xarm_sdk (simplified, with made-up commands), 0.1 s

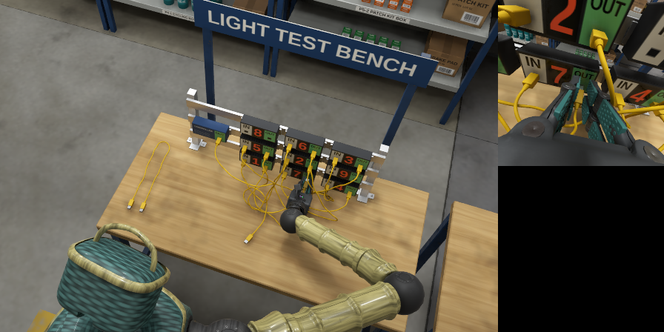R 814 -420 930, 89 -20 -40, -24 -97 -4, 15. Base. Camera -191 -265 2591, 54 4 -84, 11 -99 3
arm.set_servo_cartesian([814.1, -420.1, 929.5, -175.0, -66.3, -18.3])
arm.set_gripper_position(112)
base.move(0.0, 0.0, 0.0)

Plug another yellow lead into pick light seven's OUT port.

arm.set_servo_cartesian([817.3, -418.1, 931.0, -174.5, -66.6, -18.6])
arm.set_gripper_position(59)
